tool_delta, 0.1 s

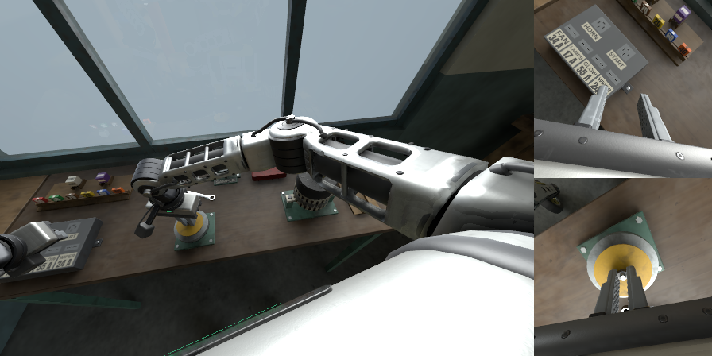R -230 490 223, 0 100 0, -100 0 7, 12. L -507 417 134, -43 81 40, 68 0 73, 42. Base. Head -20 52. Camera 1343, 0 79 62, 100 0 0

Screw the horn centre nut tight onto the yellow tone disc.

R500500500500500556488 L500500500 B500500500
